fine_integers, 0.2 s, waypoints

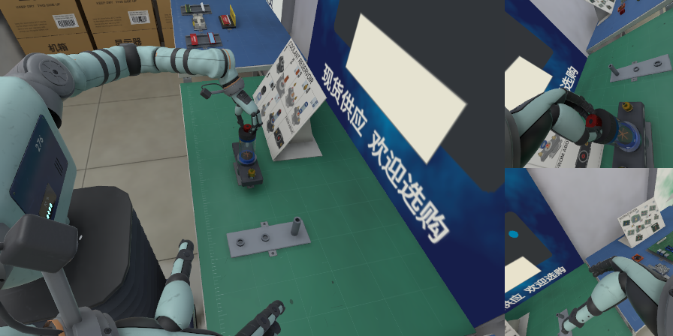R 362 -304 528, 44 75 -48, 71 -63 -33, 81, tips 13 -10 103, 18 89 104, 3 90 105. L 507 278 209, 1 1 -100, -75 66 0, 18, tips 14 -23 104, 20 -53 105, 5 -54 104. Base. Camera 352 -412 801, 17 65 -74, 98 -22 3
36244,-30375,52834,-21302,-7191,-10058,8060,1260,-1035,10330,1784,8897,10428,338,8962,10529,50722,27844,20861,-12828,28550,45,1784,1357,-2333,10374,2002,-5334,10500,535,-5418,10433,0,0,0

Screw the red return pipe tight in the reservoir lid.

36255,-30343,52836,-21313,-7185,-10041,8060,1258,-1031,10331,1785,8896,10429,337,8961,10529,50835,27922,20928,-6229,30766,-7,284,1336,-3612,9987,1887,-4617,10289,449,-4829,10225,-7,7,3
